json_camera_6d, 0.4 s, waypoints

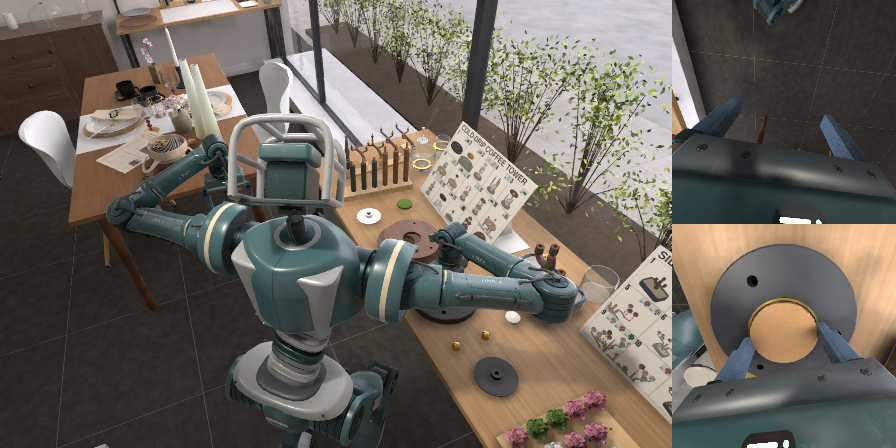R 318 187 1293, 7 75 66, 82 -42 39, 86. L -323 -58 1373, 7 75 66, -97 22 -15, 110. Base. Camera 1053, -7 -75 -66
{"right": {"position": [0.318, 0.187, 1.293], "rotation": [-0.566, -0.518, 0.642, 0.822, -0.417, 0.388], "gripper": 0.086}, "left": {"position": [-0.323, -0.058, 1.373], "rotation": [0.251, 0.629, -0.736, -0.966, 0.216, -0.145], "gripper": 0.110}, "base": [0.000, 0.000, 0.000]}

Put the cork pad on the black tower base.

{"right": {"position": [0.318, 0.189, 1.294], "rotation": [-0.567, -0.520, 0.639, 0.821, -0.418, 0.388], "gripper": 0.080}, "left": {"position": [-0.322, -0.058, 1.374], "rotation": [0.251, 0.629, -0.736, -0.966, 0.216, -0.145], "gripper": 0.110}, "base": [0.000, 0.000, 0.000]}
